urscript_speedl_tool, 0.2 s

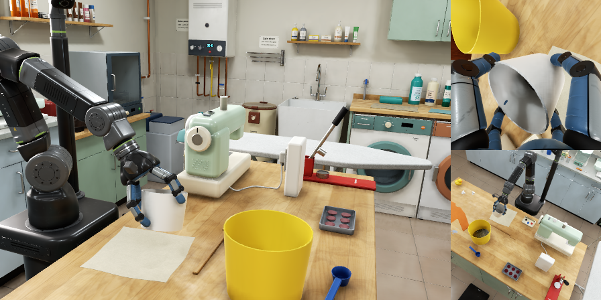R -133 385 850, 57 79 -21, -62 59 53, 114, tips 0 -66 147, 63 0 147, -1 64 146, -61 2 146. Camera 529, 1 27 96, 100 -3 0

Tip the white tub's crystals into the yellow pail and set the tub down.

speedl(in_tool([0.077, 0.177, 0.096, -0.11, -0.18, 0.83]), a=5)
rq_move(87)
set_thumb([0.000, 0.000, 0.000])
set_index([0.000, 0.000, 0.000])
set_middle([0.000, 0.000, 0.000])
set_ring([0.000, 0.000, 0.000])
